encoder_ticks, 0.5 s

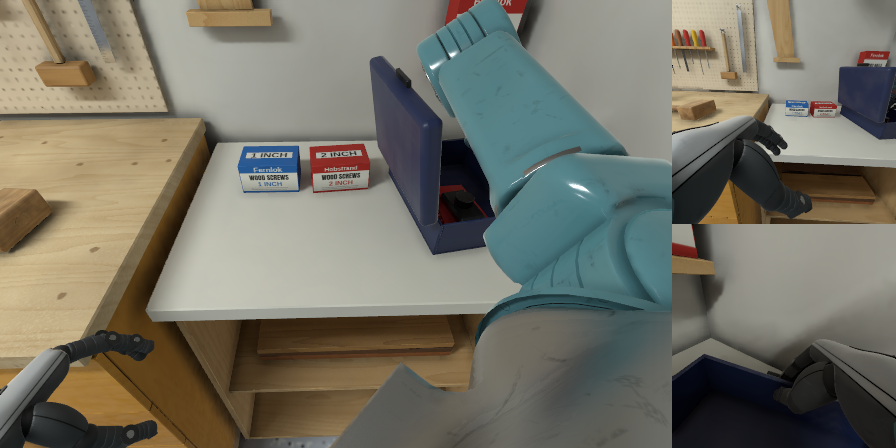R joints 105 40 135 70 -36 5 -43, 281 -814 1066, 37 -33 -87, -66 -76 1, 0, tips 13 44 123, 18 58 124, 2 59 125. L joints 68 45 -86 134 37 -41 93, 331 -23 1163, -22 -66 -72, -91 40 -9, 71, tips 15 -4 124, 21 -89 126, 4 -90 126. Torso joints 474. Camera 80 -58 1536, 50 -53 -69, -73 -69 0
3244,2502,3587,2848,1639,2108,1560,0,13,44,123,18,58,124,2,59,125,2821,2557,1071,3570,2463,1587,3101,71,15,-4,124,21,-89,126,4,-90,126,474

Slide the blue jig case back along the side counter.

3177,2631,3724,2587,1839,2175,1182,0,22,78,102,20,35,113,5,46,119,2823,2552,1070,3566,2465,1585,3101,71,16,-4,124,21,-89,126,4,-90,126,474
